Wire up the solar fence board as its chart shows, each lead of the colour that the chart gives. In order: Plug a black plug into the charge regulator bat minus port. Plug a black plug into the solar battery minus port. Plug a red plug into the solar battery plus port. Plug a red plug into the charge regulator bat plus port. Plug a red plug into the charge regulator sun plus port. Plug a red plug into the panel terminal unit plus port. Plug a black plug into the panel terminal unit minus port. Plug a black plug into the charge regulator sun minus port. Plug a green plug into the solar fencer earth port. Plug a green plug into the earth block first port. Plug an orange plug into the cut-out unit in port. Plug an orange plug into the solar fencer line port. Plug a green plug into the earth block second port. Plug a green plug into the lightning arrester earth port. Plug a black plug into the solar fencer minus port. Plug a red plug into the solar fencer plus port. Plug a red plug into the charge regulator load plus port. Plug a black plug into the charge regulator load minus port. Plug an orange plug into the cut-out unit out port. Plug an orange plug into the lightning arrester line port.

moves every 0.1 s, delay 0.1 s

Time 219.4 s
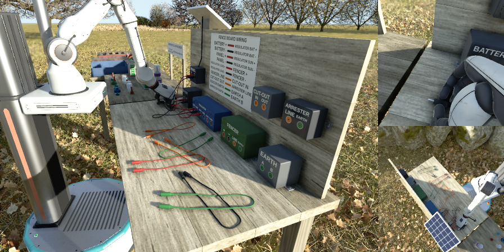C524 R463624611490591541597500525003t525549655i525584657m509561605r486557594l469556584e412470553

Ri500495500
Rt499503500i500495500
Rt499499500i500499500
Rt500502499i501497499m500500499r500500499l501500499
Rt500505498i501495497m500500496r500500496l501501496
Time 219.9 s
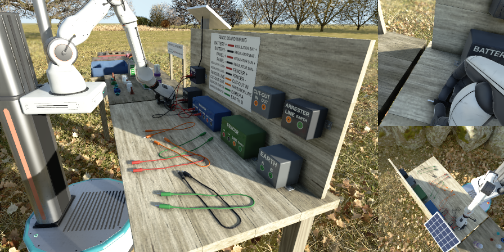C524 R463624611490591541597500525000t525551654i526580657m509561605r486557594l469556584e412470553

R499501499t500506498i501494497m500500495
Rm500500495r500500496l501501496
Rm500500495r500500496l501501497
Rm500500496r500500496l501501497
Rm500500496r500501496l500501497
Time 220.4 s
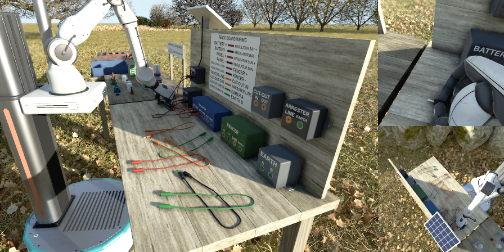C524 R463624611489591541597500525000t525551654i526578656m509562598r486557588l470557579e412470553

R499500499500501500500t500508497i501493497m500500496r500501496l500501497
R499498499500502500500t502515493i503486492m500501497l500501497
R498495498500504500500t503524488i505478487m500501497r499501497
R497489498500508500500t503523488i504479487m500501497r499501497l500500498
R495484497500511499500t502519491i503482490m500501496r500501497l500501497
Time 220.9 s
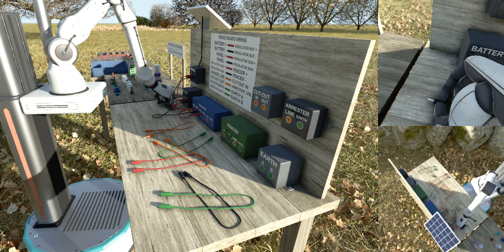C524 R463623611491591541598501520000t525553654i526578656m509563592r486558583l469559574e411469553

R489483494500513499500t501517492i503484491r500501497
R484484491500516500500t502519490i504482489m500501498r500502498
R481487488500517500500t502522488i502479487
R478490487500517500500t504524486i501478485r499502499
R477493486500518500500t504525485i505476484
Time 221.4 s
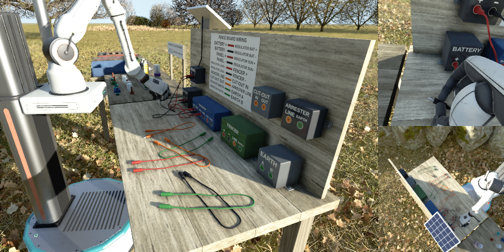C524 R456615607503590543600500492000t524553655i526578657m509564588r486560579l469560572e399461554

R477494485499519500500t504525486
R478494483499519500500r500501500
R479494481499519500500
R483493479500518500500
R488494476500518501500
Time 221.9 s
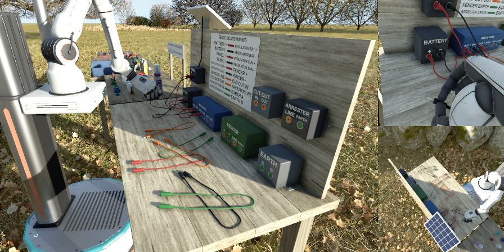C524 R445611598518590539590500457000t524553655i527578657m509564588r486561579l469560572e387457557

R494495474499519501500
R496495473499519500500
R497495474499519500500
R498494473500520500500
R499494473500519500500
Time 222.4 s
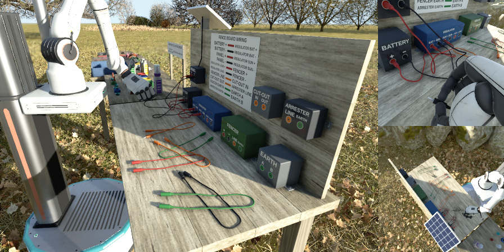C524 R442608584530590530570500428000t524553655i527578657m509564588r486561579l469560572e381454556

R499495472499519500500
R499495473499519500500
R499495474499519500500
R500496479500515500500
R500497486500511500500
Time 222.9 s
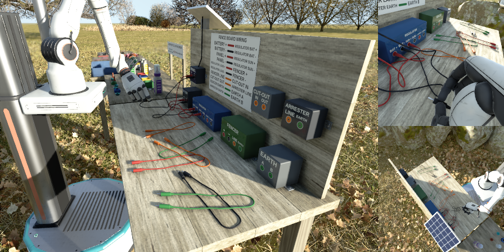C524 R442606569539590518541500409000t524553655i527578657m509564588r486561579l469560572e381453554

R500498492t503523487i504477485
Rt503519490i503481488
Rt502515492i502485491m500501499r500501499l500500499
Rt502511494i502488493
R500499499
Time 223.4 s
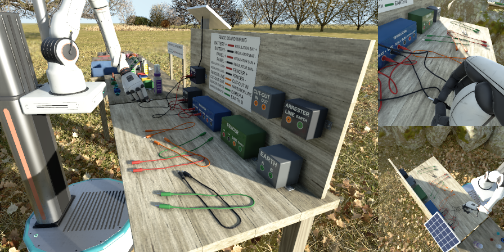C524 R442605566540590515535500406000t524553655i526578657m509565588r486562579l469560571e382453553

Rm500499501l501500501
R501499499
R501500499
hold
hold
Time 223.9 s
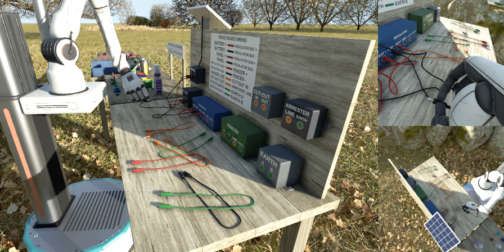C524 R442605566540591515535500406000t525553655i528578657m509564589r486562579l469560572e382453553

hold
R504498496500501501500
R509497490501501501500
R520497480502501501500
R529497471503501501500t502513494i501487493r500499500
R536497466503501501500
